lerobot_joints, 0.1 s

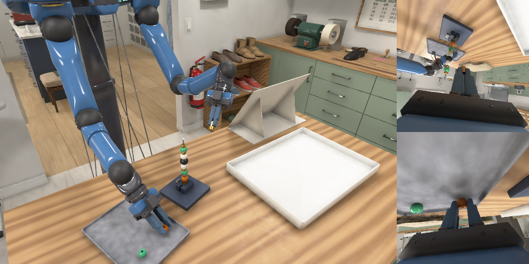R joints 13 27 63 22 -52 -34, 729 -302 28, 66 15 -73, -22 98 0, 23. L joints -4 33 90 43 -96 -50, 653 27 242, 27 -69 -67, 93 36 0, 5. Torso joints 733. Base. Camera 1186 -654 730, -57 64 -52, 75 66 0
{"right_j1.pos": 13.4, "right_j2.pos": 26.9, "right_j3.pos": 62.9, "right_j4.pos": 22.2, "right_j5.pos": -52.2, "right_j6.pos": -33.7, "right_grip.pos": 25, "left_j1.pos": -3.8, "left_j2.pos": 32.7, "left_j3.pos": 90.0, "left_j4.pos": 42.6, "left_j5.pos": -95.7, "left_j6.pos": -50.1, "left_grip.pos": 5, "t1.pos": 732.9, "forward.pos": 0.0, "left.pos": 0.0, "turn_left.pos": 0.0}

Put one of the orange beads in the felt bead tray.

{"right_j1.pos": 13.4, "right_j2.pos": 26.8, "right_j3.pos": 62.7, "right_j4.pos": 22.2, "right_j5.pos": -51.7, "right_j6.pos": -34.0, "right_grip.pos": 45, "left_j1.pos": -3.8, "left_j2.pos": 32.7, "left_j3.pos": 90.0, "left_j4.pos": 42.6, "left_j5.pos": -95.7, "left_j6.pos": -50.1, "left_grip.pos": 0, "t1.pos": 732.9, "forward.pos": 0.1, "left.pos": 0.1, "turn_left.pos": 0.0}
